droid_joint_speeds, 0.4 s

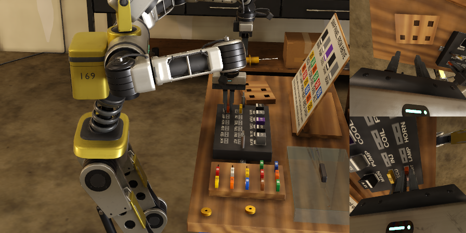R joints 100 -4 -108 86 -79 72 4, 378 93 54, 1 0 -100, -99 13 -1, 8. L joints 108 60 -101 94 -81 94 -154, 459 327 168, 0 0 -100, -13 -99 0, 39. Torso joints 429. Base. Camera 160 -1653 913, 2 89 -46, 100 -2 0

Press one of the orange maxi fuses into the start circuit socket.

[0.02, 0.00, 0.02, 0.00, 0.02, 0.03, -0.01, 0.80, 0.00, 0.00, 0.00, 0.01, 0.00, 0.00, 0.01, 0.65, 0.001, 0.000, 0.000, 0.000]
